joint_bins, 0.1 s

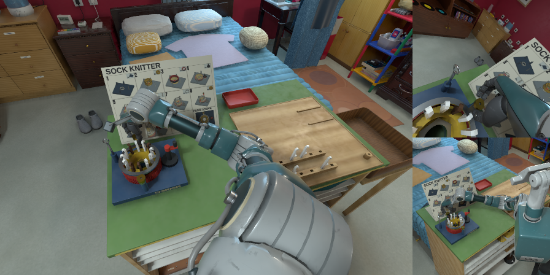R joints 18 47 -8 97 33 -73 27, 569 -380 97, 1 0 -100, 97 -26 1, 30, tips 15 24 125, 24 69 125, 7 70 125, -10 40 65, -21 39 59. Torso joints 707. Base. Head -60 48. Camera 92 -73 647, 34 -58 -74, -87 -50 0

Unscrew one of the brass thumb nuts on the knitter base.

128 128 128 128 128 128 128 79 128 128 128 128 128 128 128 128 128 128 128 128 128 128 128 128 128 128 128 128 128
